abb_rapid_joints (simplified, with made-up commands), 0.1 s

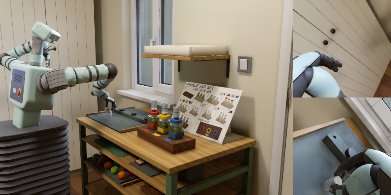R joints 105 29 -102 92 -146 75 -99, 550 19 46, 0 -1 -100, 100 1 0, 12, tips 13 27 104, 20 52 105, 6 52 105. L joints 125 127 -78 132 -161 155 -160, 305 469 345, 0 -1 -100, -41 -91 1, 81, tips 13 10 103, 18 -89 104, 3 -90 105. Torso joints 200. Base. Camera -505 -1668 525, 62 76 -19, 77 -63 -1
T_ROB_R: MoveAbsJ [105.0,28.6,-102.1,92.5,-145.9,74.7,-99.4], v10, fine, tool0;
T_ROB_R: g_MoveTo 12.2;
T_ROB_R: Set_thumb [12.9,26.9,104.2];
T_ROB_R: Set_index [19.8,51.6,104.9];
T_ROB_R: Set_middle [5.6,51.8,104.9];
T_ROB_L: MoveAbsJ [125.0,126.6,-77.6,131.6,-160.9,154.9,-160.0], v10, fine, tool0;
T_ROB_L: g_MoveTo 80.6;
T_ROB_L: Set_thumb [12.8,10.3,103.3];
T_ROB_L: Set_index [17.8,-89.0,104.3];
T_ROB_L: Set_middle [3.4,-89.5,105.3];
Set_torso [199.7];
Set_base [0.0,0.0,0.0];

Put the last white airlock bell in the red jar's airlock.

T_ROB_R: MoveAbsJ [105.0,28.8,-102.1,92.7,-146.0,74.8,-99.4], v10, fine, tool0;
T_ROB_R: g_MoveTo 0.0;
T_ROB_R: Set_thumb [12.9,32.0,103.1];
T_ROB_R: Set_index [19.9,48.6,103.9];
T_ROB_R: Set_middle [5.6,49.0,103.9];
